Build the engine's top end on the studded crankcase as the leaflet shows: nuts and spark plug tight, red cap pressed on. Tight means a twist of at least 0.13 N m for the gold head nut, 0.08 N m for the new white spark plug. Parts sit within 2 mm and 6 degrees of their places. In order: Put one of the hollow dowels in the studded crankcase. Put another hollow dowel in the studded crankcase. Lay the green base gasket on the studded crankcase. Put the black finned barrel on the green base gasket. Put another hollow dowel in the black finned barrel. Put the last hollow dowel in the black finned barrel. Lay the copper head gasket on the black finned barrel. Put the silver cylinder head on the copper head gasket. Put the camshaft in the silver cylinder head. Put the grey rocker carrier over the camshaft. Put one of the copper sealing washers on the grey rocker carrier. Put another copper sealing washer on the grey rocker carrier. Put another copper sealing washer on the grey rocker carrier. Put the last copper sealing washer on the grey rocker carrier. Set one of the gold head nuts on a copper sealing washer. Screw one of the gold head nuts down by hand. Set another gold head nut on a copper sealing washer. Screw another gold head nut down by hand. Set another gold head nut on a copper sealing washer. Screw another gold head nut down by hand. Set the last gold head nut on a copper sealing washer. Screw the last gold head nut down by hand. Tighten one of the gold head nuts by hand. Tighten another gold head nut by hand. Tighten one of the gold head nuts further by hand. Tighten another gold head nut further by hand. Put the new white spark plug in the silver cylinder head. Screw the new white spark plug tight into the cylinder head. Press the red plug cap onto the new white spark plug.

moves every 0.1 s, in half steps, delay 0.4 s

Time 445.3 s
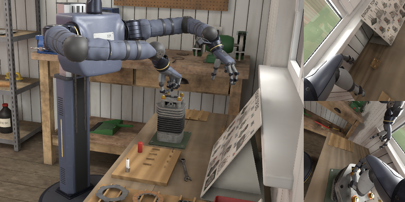C517 R523613629501600500566500575001t517535606i519557609m506544564r490541557l479540552e441558569 L588605671499600500426499568094t515508624i524399625m506399625r490459566l479461560e552553766

R499502499501536501500
R499502499500534500500r500502499
R499502499500534500500
R499502499500536500500
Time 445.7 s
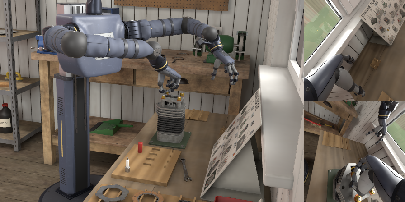C517 R523613628501600500580500560001t517535606i518557608m506545563r490542557l478541551e439553568 L588605671499600500426499568094t515508624i524399625m506399625r490459566l479461560e552554767

R499502499500534500500
R499502499500534500500
R499502499500534500500
R499502499500532500500e512492505
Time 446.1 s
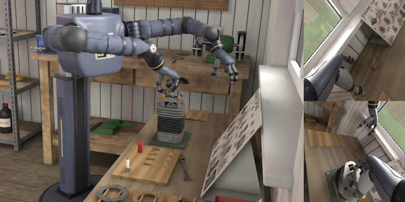C517 R523613628500600500593500537001t517535606i519557609m506545563r490543556l478542551e440550569 L588605671499600500426499568094t515508624i524399625m506399625r490459566l479461560e552554767

R499502499500526500500
R499502499500518500500
R499502499500512500500t504517491i503483488
Rt505518489i504481486
